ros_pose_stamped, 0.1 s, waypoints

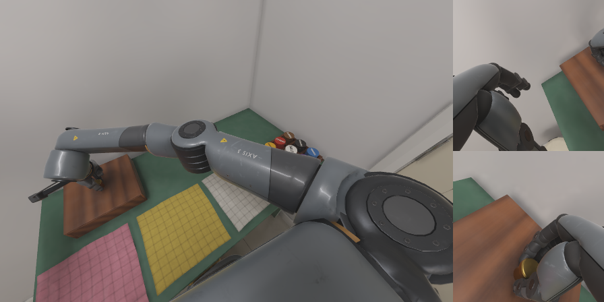R 580 277 877, 0 0 -100, 94 34 0, 20, tips 17 24 124, 25 61 125, 6 60 125, -13 40 67. L 420 438 1059, 0 -1 -100, -96 -26 0, 96, tips 17 13 122, 29 -106 123, 6 -107 125, -18 -107 121. Base. Head -26 49. Camera 121 -34 1379, 59 -29 -75, -44 -90 0
right_pose: {position: {x: 0.5798, y: 0.2769, z: 0.8772}, orientation: {x: -0.575, y: -0.818, z: 0.001, w: 0.001}}
right_gripper: {position: 0.0200}
right_thumb: {thumb_x: 0.0167, thumb_y: 0.0239, thumb_z: 0.1238}
right_index: {index_x: 0.0248, index_y: 0.0609, index_z: 0.1246}
right_middle: {middle_x: 0.0056, middle_y: 0.0600, middle_z: 0.1249}
right_ring: {ring_x: -0.0131, ring_y: 0.0404, ring_z: 0.0667}
left_pose: {position: {x: 0.4200, y: 0.4381, z: 1.0588}, orientation: {x: 0.795, y: -0.607, z: 0.001, w: 0.003}}
left_gripper: {position: 0.0960}
left_thumb: {thumb_x: 0.0168, thumb_y: 0.0126, thumb_z: 0.1220}
left_index: {index_x: 0.0291, index_y: -0.1060, index_z: 0.1235}
left_middle: {middle_x: 0.0056, middle_y: -0.1069, middle_z: 0.1246}
left_ring: {ring_x: -0.0180, ring_y: -0.1070, ring_z: 0.1210}
base: {forward: 0.0000, left: 0.0000, turn_left: 0.000}
head: {pan: -0.451, tilt: 0.851}

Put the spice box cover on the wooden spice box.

right_pose: {position: {x: 0.5792, y: 0.2766, z: 0.8773}, orientation: {x: -0.575, y: -0.818, z: 0.001, w: 0.002}}
right_gripper: {position: 0.0016}
right_thumb: {thumb_x: 0.0187, thumb_y: 0.0490, thumb_z: 0.1168}
right_index: {index_x: 0.0238, index_y: 0.0469, index_z: 0.1206}
right_middle: {middle_x: 0.0056, middle_y: 0.0510, middle_z: 0.1199}
right_ring: {ring_x: -0.0131, ring_y: 0.0404, ring_z: 0.0637}
left_pose: {position: {x: 0.4197, y: 0.4377, z: 1.0591}, orientation: {x: 0.795, y: -0.607, z: 0.001, w: 0.003}}
base: {forward: 0.0000, left: 0.0000, turn_left: -0.001}
head: {pan: -0.439, tilt: 0.850}
